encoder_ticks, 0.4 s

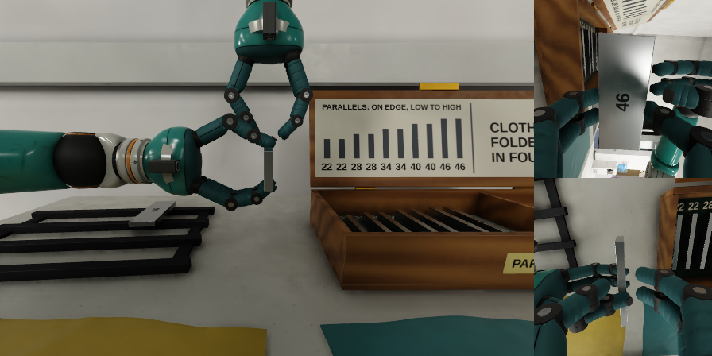R joints 115 35 -69 76 100 -99 157, 517 -3 189, -1 0 -100, 0 -100 0, 26, tips 0 -22 145, 12 21 146, -12 21 146. L joints 64 57 -53 98 -18 39 -95, 490 4 142, 2 -100 -2, -1 -2 100, 39, tips 0 28 145, 12 -29 147, -12 -29 147. Torso joints 442. Base. Head 0 12. Camera 198 0 185, 98 0 -21, 0 -100 0
3358,2447,1258,2913,3180,917,3835,26,0,-22,145,12,21,146,-12,21,146,2773,2695,1442,3159,1847,2488,966,39,0,28,145,12,-29,147,-12,-29,147,442,0,0,2048,2048,2186

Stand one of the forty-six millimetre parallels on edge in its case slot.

3404,2401,1186,2869,3185,891,3831,26,0,-21,145,12,20,146,-12,21,146,2774,2697,1443,3162,1847,2487,967,24,0,-5,130,12,0,136,-12,-1,137,442,0,0,2048,2049,2186
